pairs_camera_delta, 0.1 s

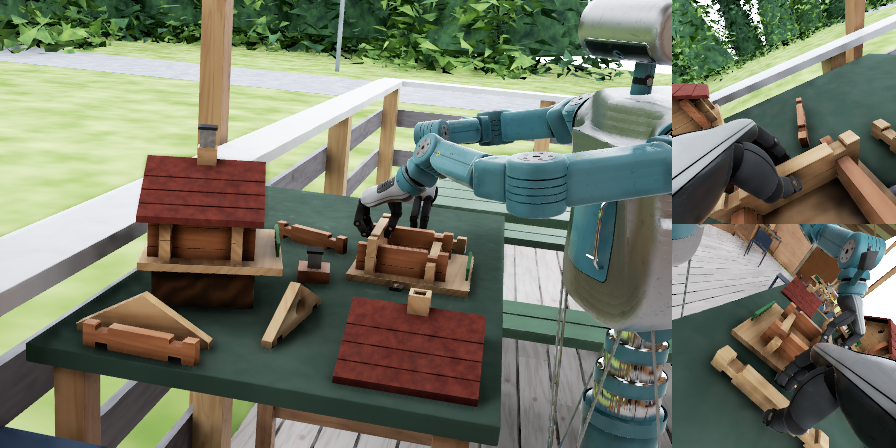R 193 9 1735, -8 96 27, -28 24 -93, 38, tips 15 20 124, 21 73 126, 4 73 125. L 86 15 1571, 0 82 57, 99 9 -13, 14, tips 16 -30 125, 21 -57 125, 5 -59 125. Base. Camera 497, 8 -96 -27

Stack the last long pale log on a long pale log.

R: position x=-1 y=+12 z=+3 rotation rx=+0.0 ry=+0.0 rz=+0.1 grip=-11 thumb thumb_x=+0 thumb_y=+7 thumb_z=+0 index index_x=+0 index_y=-6 index_z=+0 middle middle_x=+0 middle_y=-5 middle_z=+0 | L: position x=+0 y=+1 z=+0 rotation rx=-0.1 ry=+0.0 rz=-0.1 grip=-13 thumb thumb_x=+2 thumb_y=-13 thumb_z=-4 index index_x=-1 index_y=+9 index_z=-3 middle middle_x=+0 middle_y=+3 middle_z=-1 | base forward=+0 left=+0 turn_left=+0.0
